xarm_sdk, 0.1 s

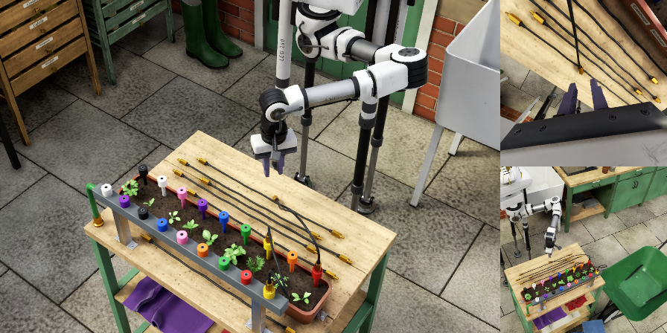R 665 47 975, 2 1 -100, 64 -77 0, 25. Base. Camera 1743 504 2199, -63 -30 -72, -43 90 -1
arm.set_servo_cartesian([665.4, 47.1, 974.9, 179.9, -1.3, 39.8])
arm.set_gripper_position(197)
base.move(0.0, 0.0, 0.0)

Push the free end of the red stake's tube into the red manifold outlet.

arm.set_servo_cartesian([665.9, 42.9, 962.3, 179.7, -1.2, 41.9])
